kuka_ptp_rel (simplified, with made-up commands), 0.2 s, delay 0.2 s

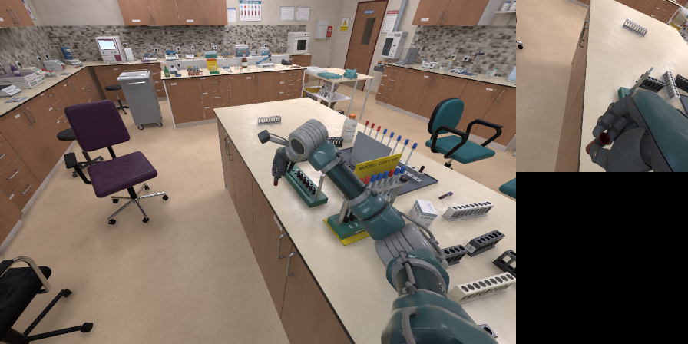R joints 38 54 -13 102 45 -89 47, 584 -363 246, 10 19 -98, 88 -47 -1, 7, tips 16 39 123, 22 61 123, 4 60 122, -13 68 122, -28 70 109. Torso joints 898. Base. Head -29 35. Camera 131 -48 656, 71 -39 -58, -48 -88 0

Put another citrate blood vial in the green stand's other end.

PTP_REL {A1 -0.03, A2 0.03, A3 0.04, A4 0.07, A5 0.03, A6 -0.02, A7 0.02}
GRIP(0.0)
SET_base({forward 45.7, left -0.7, turn_left -1.32})
